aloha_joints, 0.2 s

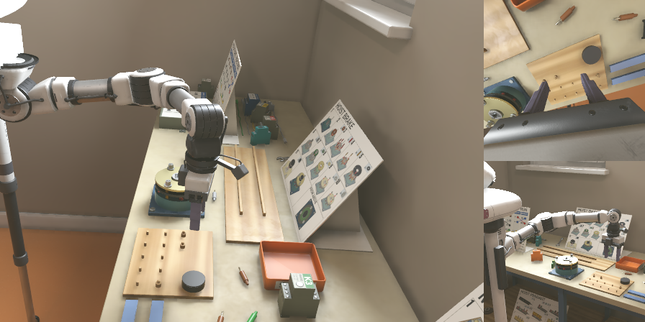R joints 0 101 86 73 81 97 116, 729 -363 134, 0 1 -100, -17 -99 -1, 62. Torso joints 607. Base. Camera 692 -1167 684, 13 88 -45, 99 -9 11
[-0.006, 1.763, 1.505, 1.268, 1.407, 1.696, 2.033, 0.56, 0.607, 0.000, 0.000, 0.000]

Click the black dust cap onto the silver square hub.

[0.137, 1.735, 1.540, 1.118, 1.437, 1.668, 2.033, 0.56, 0.607, 0.000, 0.000, 0.000]
